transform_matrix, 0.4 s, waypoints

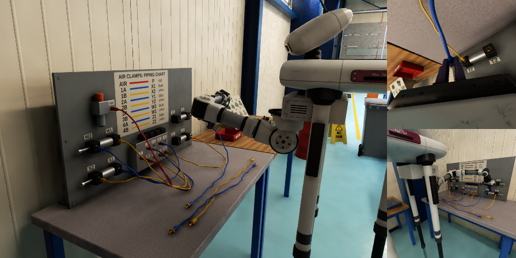R 737 -386 1057, 44 -23 -87, 48 88 1, 13. Base. Camera 63 1070 1443, 46 -85 -24, -88 -48 1
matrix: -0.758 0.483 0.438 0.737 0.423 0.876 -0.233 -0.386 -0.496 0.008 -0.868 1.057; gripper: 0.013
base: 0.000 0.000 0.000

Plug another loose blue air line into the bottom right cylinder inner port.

matrix: -0.859 0.121 0.498 0.819 0.111 0.993 -0.050 -0.319 -0.501 0.012 -0.866 0.998; gripper: 0.000
